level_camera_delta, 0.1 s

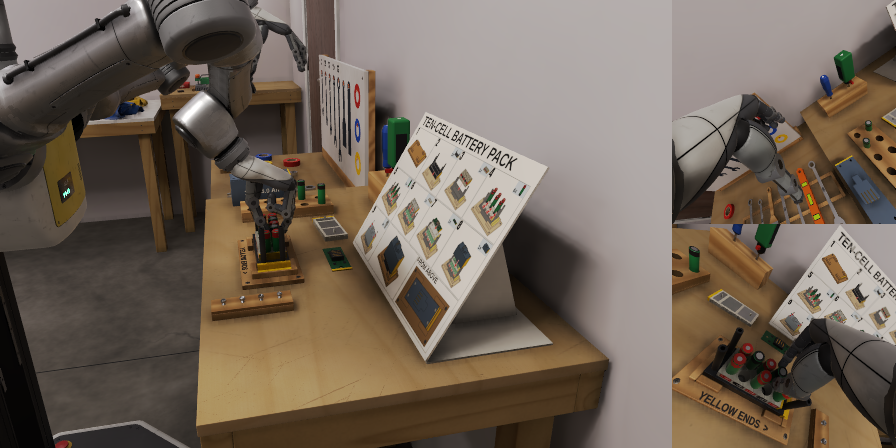R -122 367 934, 1 100 0, 98 -1 21, 8, tips 16 33 134, 18 65 136, 7 48 68, -11 47 60. L -151 122 1405, 0 100 0, -98 0 -21, 104, tips 9 10 133, 25 -112 135, 6 -113 135, -11 -113 131. Base. Camera 448, -1 36 93, 100 2 0

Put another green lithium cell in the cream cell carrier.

R500500500500500500504t500496500i500504500m500500500r500500500 L500500500500500500500 B500500500
